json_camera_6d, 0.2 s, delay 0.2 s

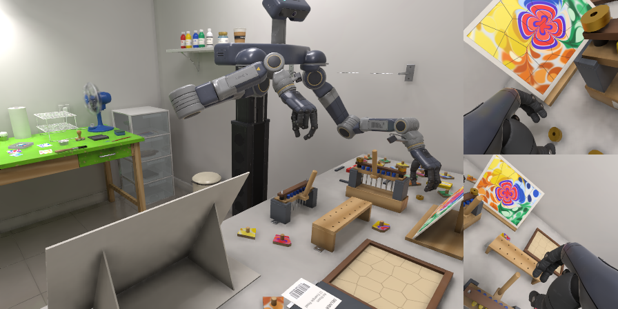R 226 -65 958, 1 95 30, 70 21 -69, 20, tips 15 30 124, 24 64 125, 6 65 126, -10 41 66, -21 39 60. L 716 116 1136, 1 96 29, -36 -27 89, 40, tips 15 -19 124, 24 -74 125, 7 -74 125, -10 -40 66, -21 -39 59. Base. Camera 509, -1 -96 -29
{"right": {"position": [0.226, -0.065, 0.958], "rotation": [0.716, -0.215, 0.665, 0.699, 0.206, -0.685], "gripper": 0.020, "thumb": [0.015, 0.030, 0.124], "index": [0.024, 0.064, 0.125], "middle": [0.006, 0.065, 0.126], "ring": [-0.010, 0.041, 0.066], "little": [-0.021, 0.039, 0.060]}, "left": {"position": [0.716, 0.116, 1.136], "rotation": [-0.931, 0.115, -0.345, -0.364, -0.267, 0.892], "gripper": 0.040, "thumb": [0.015, -0.019, 0.124], "index": [0.024, -0.074, 0.125], "middle": [0.007, -0.074, 0.125], "ring": [-0.010, -0.040, 0.066], "little": [-0.021, -0.039, 0.059]}, "base": [0.000, 0.000, 0.000]}

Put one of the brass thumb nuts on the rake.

{"right": {"position": [0.226, -0.065, 0.958], "rotation": [0.716, -0.215, 0.665, 0.698, 0.206, -0.685], "gripper": 0.020, "thumb": [0.015, 0.030, 0.124], "index": [0.024, 0.063, 0.125], "middle": [0.006, 0.065, 0.126], "ring": [-0.010, 0.041, 0.065], "little": [-0.021, 0.039, 0.059]}, "left": {"position": [0.718, 0.154, 1.143], "rotation": [-0.931, 0.115, -0.346, -0.365, -0.269, 0.891], "gripper": 0.033, "thumb": [0.015, -0.023, 0.124], "index": [0.024, -0.070, 0.125], "middle": [0.007, -0.070, 0.125], "ring": [-0.010, -0.040, 0.065], "little": [-0.021, -0.039, 0.060]}, "base": [0.000, 0.000, 0.000]}
